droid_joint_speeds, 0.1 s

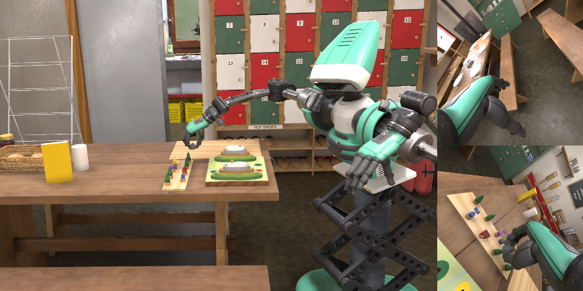R joints 134 76 -123 102 58 -57 34, 598 -440 131, 6 -31 -95, 100 -4 8, 15, tips 15 31 124, 23 60 125, 6 63 125, -10 41 57, -22 41 52. L joints -28 71 86 105 88 -98 -4, 373 544 285, -1 0 -100, -100 0 1, 96, tips 15 12 123, 21 -106 124, 4 -106 125, -13 -107 122, -28 -104 102. Torso joints 154. Base. Camera 986 1407 693, -25 -92 -29, -96 27 -3

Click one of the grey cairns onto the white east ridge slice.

[0.19, 1.09, 0.29, 0.66, 0.46, -0.03, -1.47, 1.00, 0.000, 0.000, 0.000, 0.000, 0.000, 0.000, 0.000, 0.000, 0.000, 0.001, 0.009, -0.009, 0.000, 0.000, 0.000, 0.00, -0.01, 0.00, 0.00, 0.00, -0.01, -0.01, 0.00, 0.000, 0.000, 0.000, 0.000, 0.000, 0.000, 0.000, 0.000, 0.000, 0.000, 0.000, 0.000, 0.000, 0.000, 0.000, 0.001, 0.000, 0.000, 0.00]
